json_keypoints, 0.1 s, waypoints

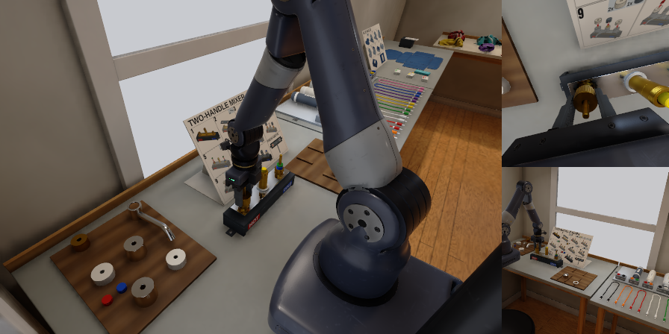R 397 -77 101, 0 0 -100, 6 -100 0, 39. Base. Camera 56 388 655, 45 -65 -61, -81 -59 3
{"arm": {"points": [397.4, -76.7, 220.6, 395.7, -47.4, 100.6, 399.3, -106.5, 100.7]}, "base": [0.0, 0.0, 0.000]}

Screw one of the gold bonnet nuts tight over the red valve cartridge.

{"arm": {"points": [397.7, -77.5, 220.6, 395.1, -42.4, 100.8, 399.8, -111.5, 100.5]}, "base": [0.0, 0.1, 0.000]}
